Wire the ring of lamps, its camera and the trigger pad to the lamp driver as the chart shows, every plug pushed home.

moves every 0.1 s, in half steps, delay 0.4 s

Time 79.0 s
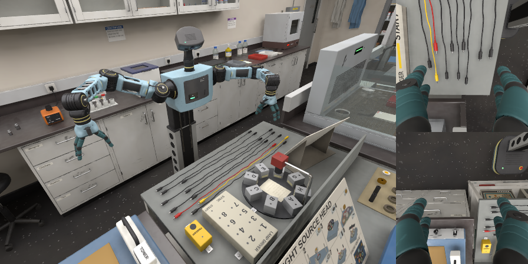C531 R382619425500600500576500565112t519434631i519566631m481566631r481434631e383567501 L603646534500600500435500576112t519566631i519434631m481434631r481566631e599600611

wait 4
R509504497499498496500
R530516483495492491500
R562534464487482481500
R602550445482474470500e499532471
R645562430475466458500e502542457
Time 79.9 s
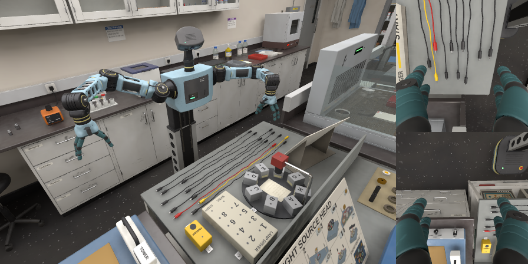C531 R382619425500600500576500565112t519434631i519566631m481566631r481434631e383567501 L603646535500600500435500576112t519566631i519434631m481434631r481566631e599599611

R689564421469462445500e505552447
R733556421462460433500e510562442 L501500502
R772538429459462421500
R805512445456468414500
R824482464458478407500
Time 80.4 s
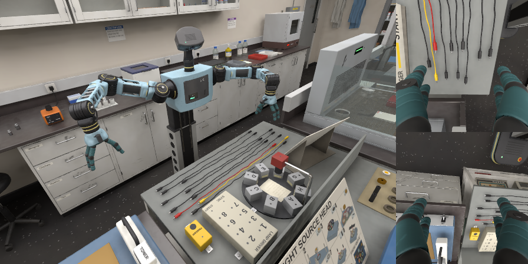C531 R400627415518598492565494576112t519434631i519566631m481566631r481434631e383573496 L602646535500600500435500576112t519566631i519434631m481434631r481566631e599600611

R828452490463488403500
R814426510471502402500
R774408517486520408500e583570428
R716406509503538421500e583554440
R659424497520554440500e582536449
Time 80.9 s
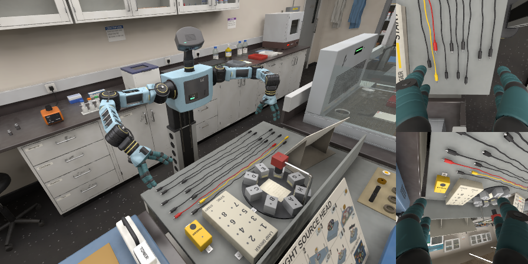C531 R463634400573566480536489593112t519434631i519566631m481566631r481434631e389590480 L602646535500600500435500576112t519566631i519434631m481434631r481566631e599600611

R618458492534562463500e582524455
R588500498543562490500e583510459
R564538508546558518500e585496463
R539562521545548546500e584484467
R517572539544530567500
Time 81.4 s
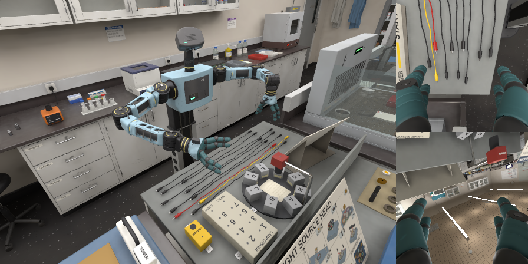C531 R521615401592508461540472587112t519434631i519566631m481566631r481434631e407604464 L603646535500600500435500576112t519566631i519434631m481434631r481566631e599600611

R504570562542508581500
R495562586543490585500
R487550606543474585500
R481536618543462578500
R476520622541454571500e551466493 Le501500497
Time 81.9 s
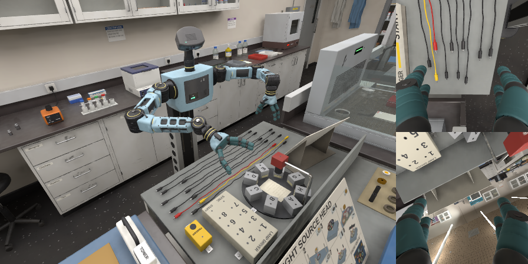C531 R535623402565538434576460552112t519434631i519566631m481566631r481434631e424603457 L603646535500600500435500576112t519566631i519434631m481434631r481566631e599599611

R474508616540452562500e546464497
R471496603535454554500
R473490587531458542500
R474488568525466532500
R480490547518476521500e517488501
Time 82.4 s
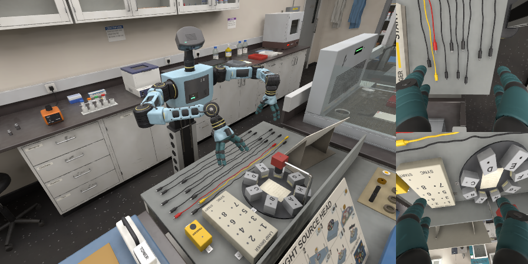C531 R531635425536586463579493561112t519434631i519566631m481566631r481434631e436595454 L603646535500600500435500576112t519566631i519434631m481434631r481566631e599599611

R488494527510486511500e511490501
Re506492500
R495500504503498503500
R496498501
hold
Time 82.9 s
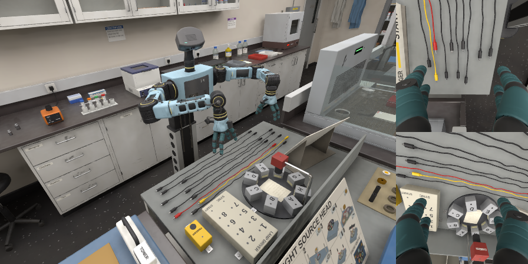C531 R525634444514598489559501581112t519434631i519566631m481566631r481434631e442591454 L603646535500600500435500576112t519566631i519434631m481434631r481566631e599599611

hold
hold
hold
R497498503
hold
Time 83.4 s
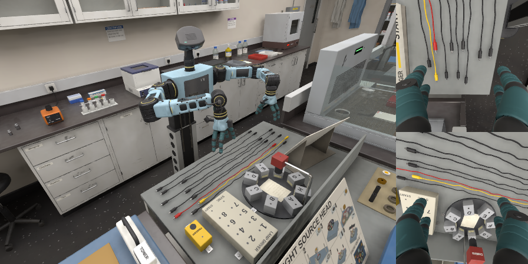C531 R525633445511599492556500583112t519434631i519566631m481566631r481434631e443590454 L603646535500600500435500576112t519566631i519434631m481434631r481566631e599599611

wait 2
R517498537496492489500 L531512492
R537496572491484480500 L566526482499502498500
R550496597489478474500 L589536476499504498500
R555498602488478472500 L595536474499504498500
R556500603488478472500 L595536474499504498500
R554504602490476472500e523504501 L589534476
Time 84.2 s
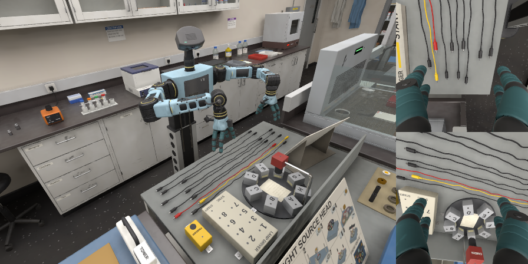C531 R525633447513599492555500583112t519434631i519566631m481566631r481434631e442590454 L604646535500600500435500576112t519566631i519434631m481434631r481566631e599599611

R552506603490476472500 L560524484
R549506602490476472500
R549508602490476472500
R549514600490476472500 L499498503
R547530596490478472500
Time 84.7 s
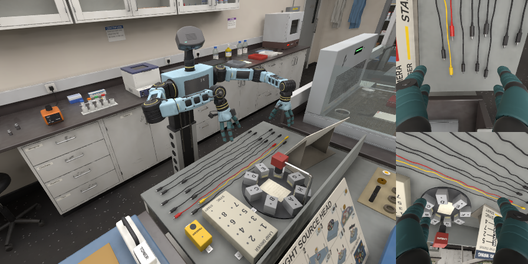C531 R538633469535593487540498592112t519434631i519566631m481566631r481434631e446591454 L625655529499600500437499577112t519566631i519434631m481434631r481566631e600602601

R543540585492480475500
R528534558494486483500
hold
hold
hold
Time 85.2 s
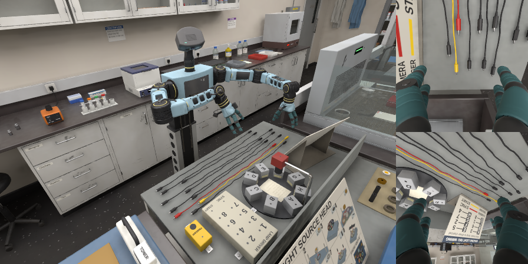C531 R550636492556582488523499597112t519434631i519566631m481566631r481434631e456594456 L629656528500600500437500578112t519566631i519434631m481434631r481566631e600603599

hold
hold
hold
L496498499
R497500499 L495498497
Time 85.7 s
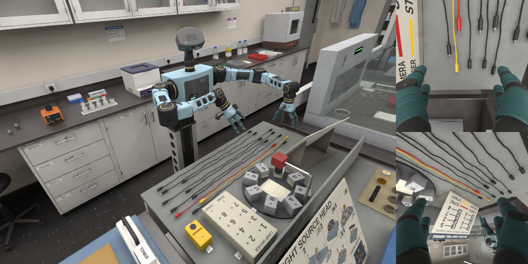C531 R554640499562578489517500599112t519434631i519566631m481566631r481434631e460598457 L629656528500600500437500578112t519566631i519434631m481434631r481566631e600603599

hold
hold
hold
B501500500
B508500501
B518501502
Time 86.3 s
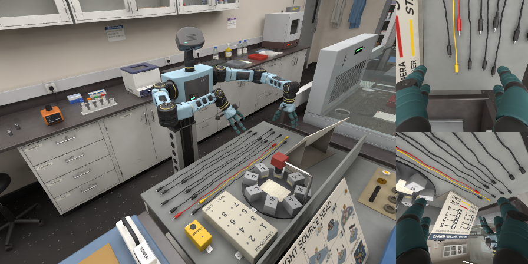C531 R554641499562578489517500599112t519434631i519566631m481566631r481434631e460598457 L629656528500600500437500578112t519566631i519434631m481434631r481566631e600603599

B526501503
B526501502
B518501502
L493494504
L487488513499502498500
hold
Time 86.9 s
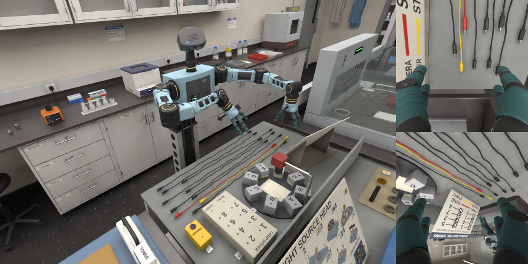C531 R559640494562578489516500599112t519434631i519566631m481566631r481434631e465598452 L634656524500600500437501577112t519566631i519434631m481434631r481566631e605603594

hold
hold
hold
hold
hold
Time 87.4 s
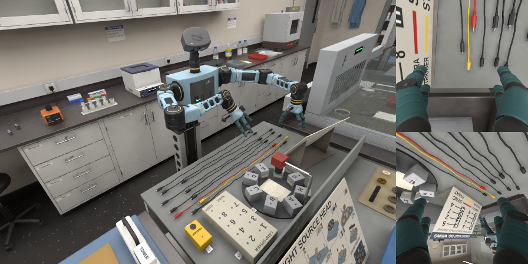C531 R562640492563577490516500599112t519434631i519566631m481566631r481434631e469598448 L637655522501600500437501578112t519566631i519434631m481434631r481566631e608603593

hold
hold
hold
hold
Rt500511500i500489500m500489500r500511500 L498504501t500489500i500511500m500511500r500489500
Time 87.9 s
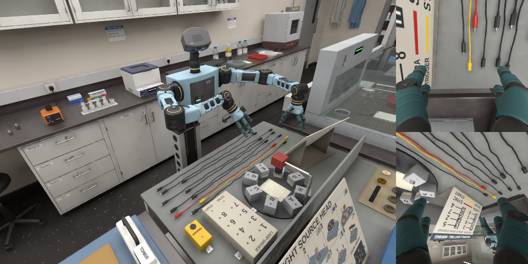C531 R563641491562578490516500599112t519434631i519566631m481566631r481434631e469598448 L638656521500600500437500578112t519566631i519434631m481434631r481566631e608603592

Rt500512500i500488500m500488500r500512500 L496508501t500488500i500512500m500512500r500488500
Rt500511500i500489500m500489500r500511500 L497510503t500489500i500511500m500511500r500489500
Rt500511499i500490499m500490499r500510499 L496512501t500489499i500511499m500511499r500490499
Rt500511500i500489500m500489500r500511500 L496512501t500489498i500511500m500511500r500489500
Rt500511500i500489500m500489500r500511500 L496514501t500489492i500511495m500511495r500489495
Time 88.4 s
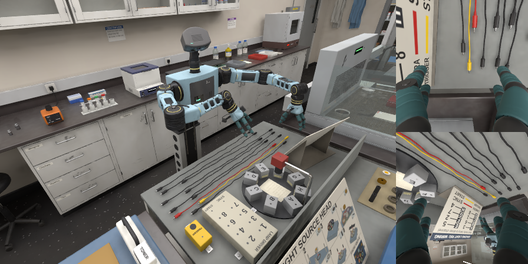C531 R563641491562578490516500599111t519437632i519564631m481564631r481436631e469598448 L638656521500600500437500578111t519563631i519436631m481436631r481564631e608603592

Rt500512500i500488500m500488500r500512500 L496514501t500485485i500512488m500512488r500488489
Rt500512500i500489500m500489500r500511500 L496512501t500485483i500517482m500517482r500483482
Rt500512500i500489500m500489500r500511500 L498512501t500488487i500514484m500514484r500486484
Rt500512500i500488500m500488500r500512500 L498512501t500491492i500511489m500511489r500489488
Rt500512500i500488500m500488500r500512500 L498514501t500491496i500509493m500509493r500492493
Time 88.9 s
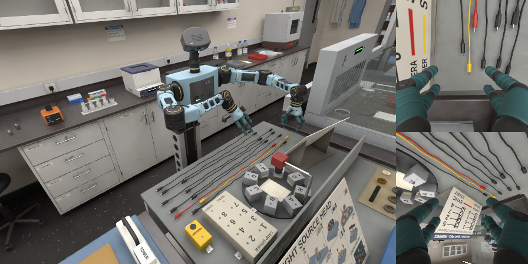C531 R563641491562578490516500599074t519456631i519546631m481546631r481454631e469598448 L637659521500600500437500578072t519543629i519455630m481455630r481546631e608604592

Rt500505500i500488500m500488500r500512500 L496512501t500497498i500508496m500508496r500492496
Rt500505500i500494500m500494500r500506500 L496512501t500495499i500504498m500504498r500498498
Ri500494500m500494500r500506500 L496512501t500497500i500504499m500504499r500496499
Rt500506499i500493498m500493498r500507498 L496514501t500498499i500503498m500503498r500497498
Rt500501500i500498500m500498500r500502500 L496514501t500497498i500507497m500507497r500492497
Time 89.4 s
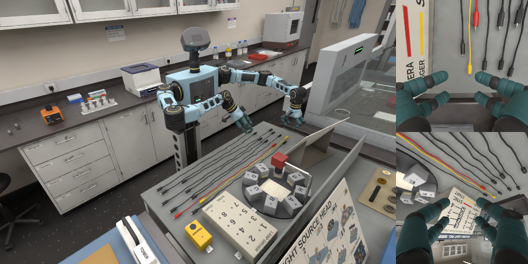C531 R563641491562578490516500599035t519477631i519528631m481528631r481472632e469598448 L637663521500600500437500578031t519522609i519475610m481475610r481525610e607605592

Ri500499500m500499500 L498512501t500499499i500502499m500502499r500499499
L498512501t500497499i500503499m500503499r500497499
L496512501t500501502i500498502m500498502r500501502
L496514501
L496514501t500502501
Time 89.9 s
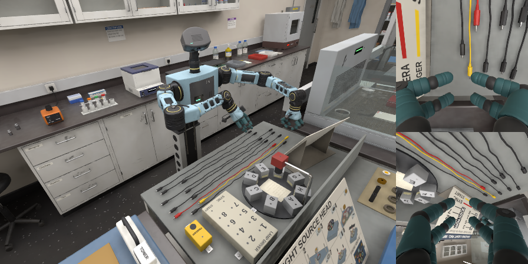C531 R563641491562578490516500599021t519481631i519519631m481519631r481481631e469598448 L637666521500600500437500578021t519519608i519481608m481481608r481519608e607606592

L496512501
L496512501
L496512501
L498512501
L498512501
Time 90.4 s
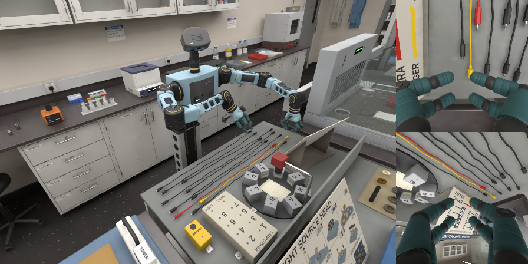C531 R563641491562578490516500599023t519480631i519520631m481520631r481480631e469598448 L637670521500600500437500578021t519519609i519481609m481481609r481519609e607608592

L498514501
L496514501500498500500
L496512501
L496512501
L498512501
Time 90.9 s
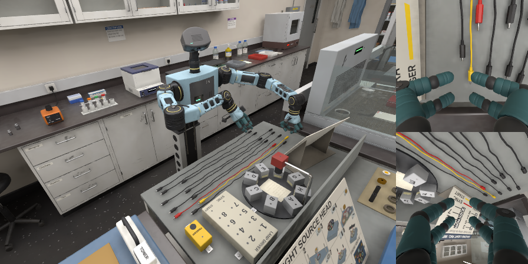C531 R563641491562578490516500599023t519480631i519520631m481520631r481480631e469598448 L637673521500600500437500578022t519519609i519481609m481481609r481519609e607609591

L498512501
L496508501
hold
hold
hold
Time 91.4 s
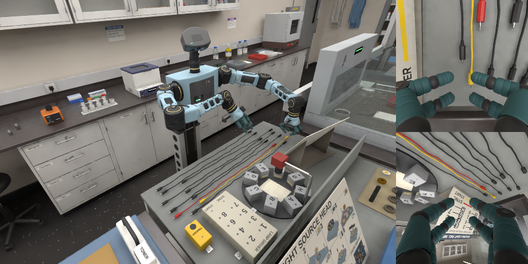C531 R563641491562578490516500599023t519480631i519520631m481520631r481480631e469598448 L637676521500600500436500577022t519519609i519481609m481481609r481519609e607610591

hold
L498498501
R496498501
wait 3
L489518491
L483536482
L480546479
L485542482498498501500
